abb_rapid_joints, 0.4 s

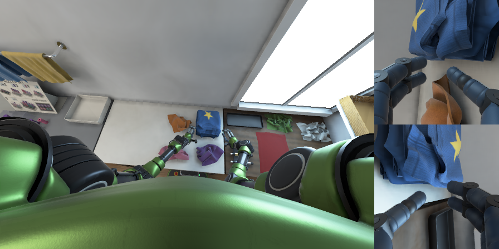R joints 35 -8 71 32 -61 -71, 458 -281 864, 81 43 -39, 43 1 90, 26, tips 0 -22 146, 12 21 146, -12 21 147. L joints -34 -6 69 7 -36 9, 472 -32 863, 82 -42 -39, -43 0 -90, 25, tips 0 22 146, 12 -20 147, -12 -20 147. Torso joints 838. Base. Head 3 66. Camera 92 2 1820, 41 2 -91, 5 -100 0
T_ROB_R: MoveAbsJ [34.6,-8.1,71.3,32.2,-60.7,-71.0], vmax, fine, tool0;
T_ROB_R: g_MoveTo 26.4;
T_ROB_R: Set_thumb [0.0,-22.2,145.9];
T_ROB_R: Set_index [11.5,21.3,146.5];
T_ROB_R: Set_middle [-11.5,21.3,147.0];
T_ROB_L: MoveAbsJ [-33.7,-6.0,69.3,7.0,-35.5,8.8], vmax, fine, tool0;
T_ROB_L: g_MoveTo 24.8;
T_ROB_L: Set_thumb [0.0,21.6,145.5];
T_ROB_L: Set_index [11.5,-20.5,146.7];
T_ROB_L: Set_middle [-11.5,-20.3,146.6];
Set_torso [837.7];
Set_base [0.0,0.0,0.0];
Set_head [2.8,65.9];

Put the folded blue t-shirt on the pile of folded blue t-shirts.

T_ROB_R: MoveAbsJ [37.7,-10.2,78.5,27.6,-68.6,-68.3], vmax, fine, tool0;
T_ROB_R: g_MoveTo 26.0;
T_ROB_R: Set_thumb [0.0,-22.4,145.9];
T_ROB_R: Set_index [11.5,21.7,146.7];
T_ROB_R: Set_middle [-11.5,21.2,147.0];
T_ROB_L: MoveAbsJ [-32.7,-10.6,78.5,9.1,-43.2,7.9], vmax, fine, tool0;
T_ROB_L: g_MoveTo 26.1;
T_ROB_L: Set_thumb [0.0,21.5,145.6];
T_ROB_L: Set_index [11.5,-21.4,146.8];
T_ROB_L: Set_middle [-11.5,-21.2,146.7];
Set_base [0.0,-0.2,0.0];
